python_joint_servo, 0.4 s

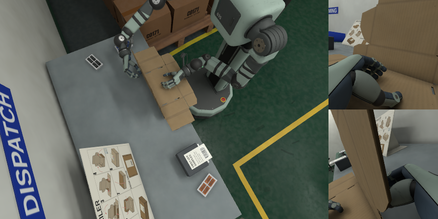R joints 73 17 50 34 -45 -55 2, 572 -33 75, -53 75 -39, 82 57 0, 7, tips 14 31 104, 18 51 106, 4 51 105, -10 52 102. L joints 2 10 114 102 -73 15 -122, 450 33 18, 79 -44 -42, -58 -76 -30, 51, tips 16 -8 104, 18 -71 105, 4 -72 105, -10 -73 103. Torso joints 721. Base. Camera 691 458 977, -16 -26 -95, -89 45 3
right.servo_j([1.280, 0.298, 0.868, 0.591, -0.787, -0.965, 0.042])
right.gripper.move(0.007)
right.move_thumb(0.014, 0.031, 0.104)
right.move_index(0.018, 0.051, 0.106)
right.move_middle(0.004, 0.051, 0.105)
right.move_ring(-0.010, 0.052, 0.102)
left.servo_j([0.028, 0.180, 1.987, 1.789, -1.274, 0.265, -2.122])
left.gripper.move(0.051)
left.move_thumb(0.016, -0.008, 0.104)
left.move_index(0.018, -0.071, 0.105)
left.move_middle(0.004, -0.072, 0.105)
left.move_ring(-0.010, -0.073, 0.103)
torso.move(0.721)
base.move(0.000, 0.000, 0.000)

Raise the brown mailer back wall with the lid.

right.servo_j([1.588, 0.340, 0.403, 1.090, -0.887, -0.572, -0.048])
right.gripper.move(0.014)
right.move_thumb(0.017, 0.024, 0.105)
right.move_middle(0.004, 0.051, 0.106)
right.move_ring(-0.010, 0.053, 0.102)
left.servo_j([0.030, 0.186, 1.991, 1.769, -1.256, 0.282, -2.097])
left.gripper.move(0.059)
left.move_thumb(0.003, 0.000, 0.104)
left.move_index(0.018, -0.072, 0.105)
left.move_ring(-0.017, -0.071, 0.103)
torso.move(0.720)
